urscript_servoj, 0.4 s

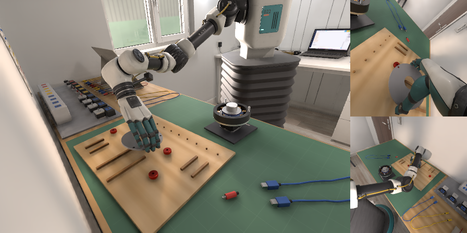R joints 35 51 63 73 -80 -60, 509 -556 64, 8 -6 -99, 78 62 3, 96, tips 15 -22 118, 21 114 120, 4 115 121, -12 112 119, -28 106 101. Torso joints 353. Base. Camera 975 -434 387, -88 -3 -48, 1 100 -9
servoj([0.6154, 0.8883, 1.1024, 1.2665, -1.3942, -1.0523])
rq_move(0)
set_thumb([0.015, -0.022, 0.118])
set_index([0.021, 0.114, 0.120])
set_middle([0.004, 0.115, 0.121])
set_ring([-0.012, 0.112, 0.119])
set_little([-0.028, 0.106, 0.101])
set_torso([0.353])
set_base([0.000, 0.000, 0.0000])

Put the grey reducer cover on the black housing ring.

servoj([0.4055, 0.9951, 1.4388, 1.3286, -1.2931, -0.7027])
set_thumb([0.011, -0.011, 0.121])
set_index([0.020, 0.105, 0.123])
set_middle([0.005, 0.106, 0.123])
set_ring([-0.011, 0.108, 0.120])
set_little([-0.028, 0.106, 0.102])
set_base([0.000, 0.000, 0.0001])
